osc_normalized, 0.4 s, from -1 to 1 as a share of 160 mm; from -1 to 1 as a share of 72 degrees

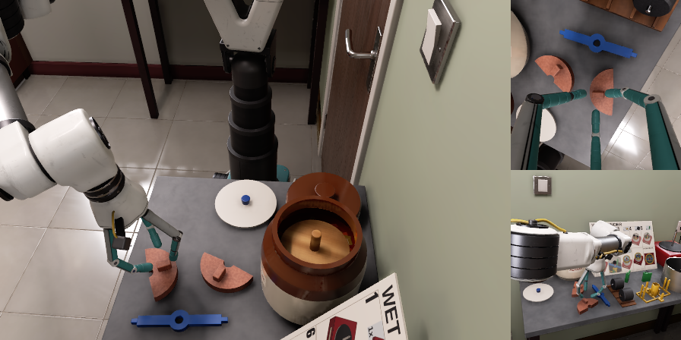R 593 -37 68, -10 16 -98, 0 -99 -16, 38, tips 0 -26 199, 22 13 200, -22 12 199. Camera 949 232 703, -68 -16 -72, -22 98 -2

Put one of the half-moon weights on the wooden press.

[0.003, 0.006, -0.081, 0.000, 0.000, 0.000, 0.62, 0.000, 0.019, -0.003, -0.019, -0.011, -0.006, 0.022, -0.013, -0.006]
